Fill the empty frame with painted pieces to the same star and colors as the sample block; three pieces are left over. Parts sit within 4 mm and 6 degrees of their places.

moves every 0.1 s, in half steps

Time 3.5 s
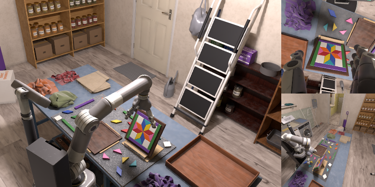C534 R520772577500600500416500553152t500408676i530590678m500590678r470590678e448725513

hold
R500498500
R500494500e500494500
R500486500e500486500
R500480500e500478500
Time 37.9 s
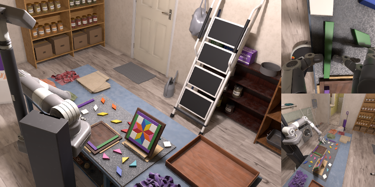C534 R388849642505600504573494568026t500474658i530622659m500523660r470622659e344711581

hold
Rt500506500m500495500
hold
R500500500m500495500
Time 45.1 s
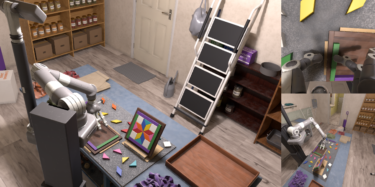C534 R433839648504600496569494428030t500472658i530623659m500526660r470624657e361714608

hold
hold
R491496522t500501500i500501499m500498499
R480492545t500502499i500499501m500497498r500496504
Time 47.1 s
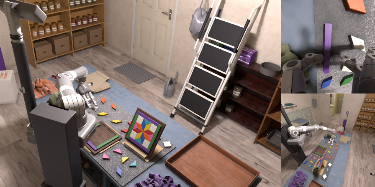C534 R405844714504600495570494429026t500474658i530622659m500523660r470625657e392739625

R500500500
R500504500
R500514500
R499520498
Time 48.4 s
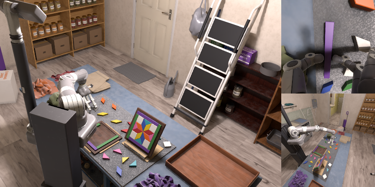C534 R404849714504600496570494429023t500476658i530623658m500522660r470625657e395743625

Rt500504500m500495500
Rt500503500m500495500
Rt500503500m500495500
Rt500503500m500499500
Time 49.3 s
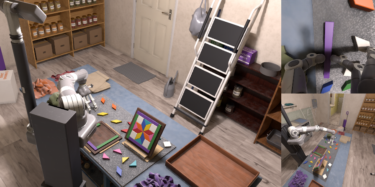C534 R405849713504600496570494429014t500479658i530618662m500516660r470618662e395743625

R500484500i500492506r500492506
R500468500t500503499i500493505r500492505e478484495
R499452498i500493505r500493504
R510454484499508498500
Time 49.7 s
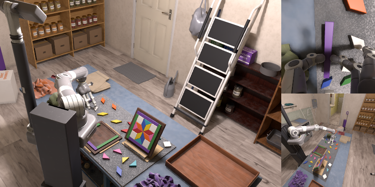C534 R405842713504600496570495429014t500479658i530609669m500516660r470608669e390738624

R526470466499520498500
R540482445498532501500
R549484432498540501500
R556486422499544498500e450470475
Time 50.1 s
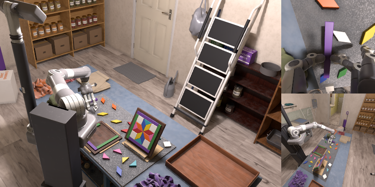C534 R413837702502600495552495415014t500479658i530606671m500516660r470606670e378729620

R563488414497548499500e457480474
R568490410497552499500
R569494409497554499500
R568496410497554499500
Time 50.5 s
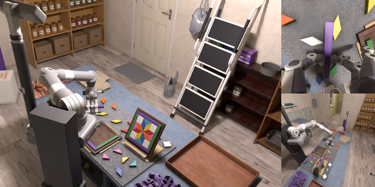C534 R427834682500600495515495401014t500479658i530606671m500516660r470606670e370724616

R567498408497552499500r500499501
R567500408497552499500e496500497
R567504408497552499500e503510501
R568508410498552501500e510510506
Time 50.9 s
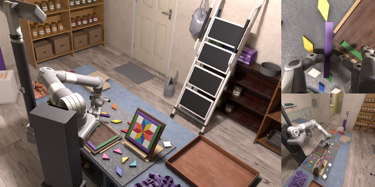C534 R442835661498600495474494404014t500479658i530606671m500516660r470606671e369724615

R569512409498552501500
R566514411497552499500
R561514415499548498500
R552516428500540500500
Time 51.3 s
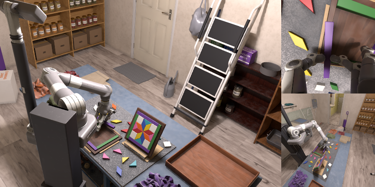C534 R456838641496600496438494422014t500479658i530606671m500516660r470605671e373726618

R535520452498528501500e520524510
R519518475497514499500e511522504
R508508489e503508501
R501500497e500500500
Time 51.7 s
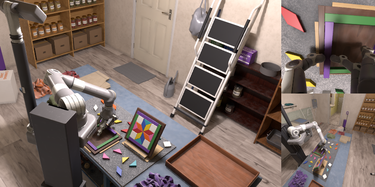C534 R461841634496600496428494431014t500479658i530606671m500516660r470605671e377730619

R500498500500500500500
hold
R500502500m500496499
R500506500i500501499m500497499r500501499
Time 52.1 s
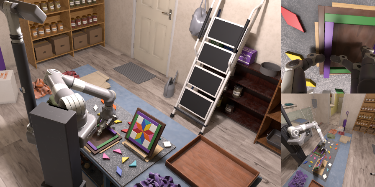C534 R461841634496600496428494431014t500479658i530606671m500516660r470605671e377729619

R500508500t500502499r500502499
R500510500i500503498r500503498
R500512500i500503498r500504498
R500516500i500503498r500503498
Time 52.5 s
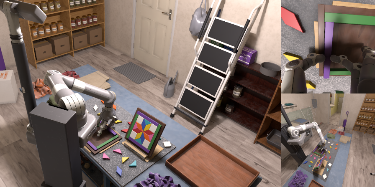C534 R461843634496600496428494431014t500479658i530608669m500516661r470608669e377731619

R500518500i500503498r500503498
R500512500
R500506500
Ri500501499r500501499
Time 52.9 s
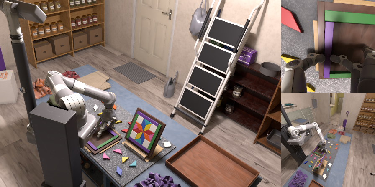C534 R461846634496600496428494431014t500479658i530611668m500516661r470611667e378733619

R501502502i500501499r500501499
hold
Ri500501499
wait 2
R500500500t500501500m500498499
R500498500t500501500m500499500
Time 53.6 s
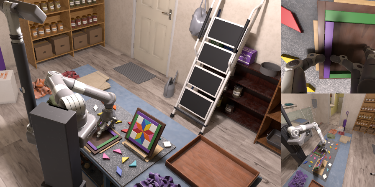C534 R461846635496600496428494431014t500479658i530612666m500516661r470612666e378733619

R500496500t500499500m500501500
R500490500t500497500m500503500
R500476500t500495500m500505500
R498466501500498500500t500489501i500505497m500512500r500506496e493478499
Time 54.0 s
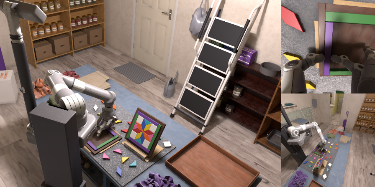C534 R461842635496600496428494431021t500476658i530612666m500520661r470612666e377731620

R483468515500488500500t500484503i500508494m500518503r500509494e483478493
R464474535500472500500i500509493r500509493e476478487
R443480556500454500500i500507494r500506495e463482478
R426484573500440500500i500505496r500504496
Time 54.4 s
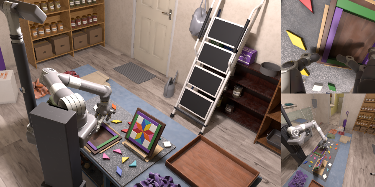C534 R451837644497600495449494414050t500462661i530622659m500536663r470622659e371726617

R419488581500434500500
R417492582500434500500
R419496581500436500500r500501499e475496481
R419500581500436500500
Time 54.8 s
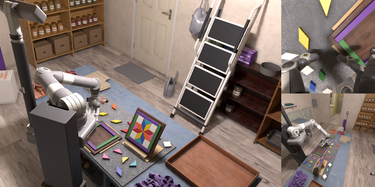C534 R433835663500600493499493400052t500461661i530624657m500536663r470624657e365723612

R418506579500434500500
R418508579503436501500
R424512577503440501500e499510498
R431516569501444502500e505518502
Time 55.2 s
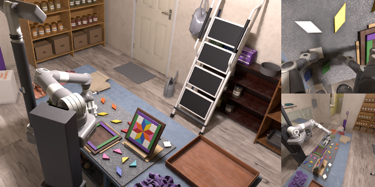C534 R416838680503600494546493412052t500461661i530624657m500536663r470624657e364724611

R448528549501460502500e509526505
R470538530503476501500
R488526512503490501500
hold
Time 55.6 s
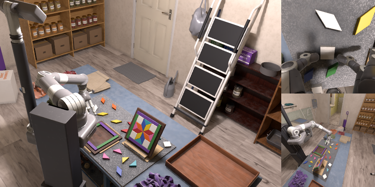C534 R410844686504600495561493421052t500461661i530624657m500536663r470624657e366729612

hold
hold
R500512500
R499522498
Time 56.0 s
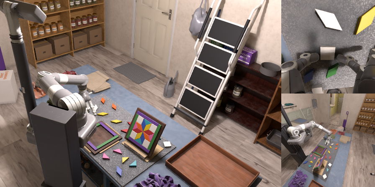C534 R409845686504600495560494420052t500461661i530624657m500536663r470624657e366730612

R501522497
R500516500
R500512500
R502506499
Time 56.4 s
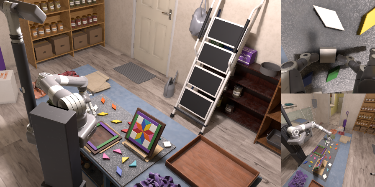C534 R409849686504600495560494420052t500461661i530624657m500536663r470624657e367732612

R502502499
hold
hold
Rt500505497m500495497
hold
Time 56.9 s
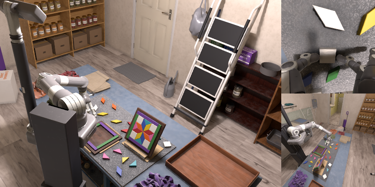C534 R410849686504600495560494420048t500463660i530624657m500534662r470624657e367732613

Rm500496497
Rm500497499
Rm500494499
Rt500501500m500495500
Rt500498501m500499499
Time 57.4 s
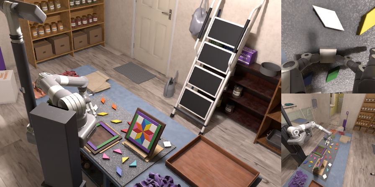C534 R410849686504600495560494420041t500465658i530624657m500530661r470624657e367732613

Rt500500501i500495504m500497498r500497503
Ri500493506r500495505
R500498500t500503499i500492506m500494499r500493506
R500492500i500492506r500492506
